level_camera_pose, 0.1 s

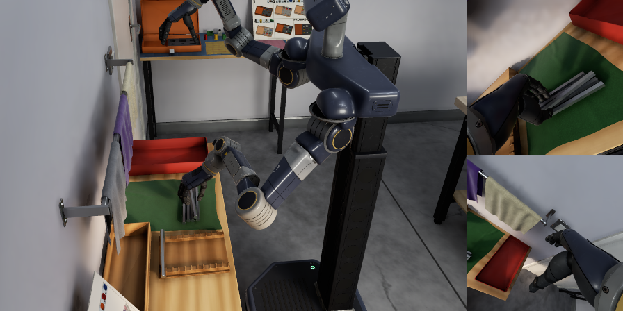R -186 565 1635, 0 100 0, -99 0 -12, 96, tips 15 -12 123, 21 106 124, 4 106 125, -13 107 122, -28 104 102. L -126 1011 1294, -1 100 -1, 100 1 9, 23, tips 15 -28 124, 21 -66 126, 4 -66 125, -12 -67 121, -28 -69 109. Base. Camera 1057, 1 54 84, 100 -1 0
R454641659500600500401500488096t500500500i500500500m500500500r500500500l500500500 L469753574499600499600501509023t500500500i500500500m500500500r500500500l500500500 B500500500

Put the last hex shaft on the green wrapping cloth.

L468749572497600500599503510024
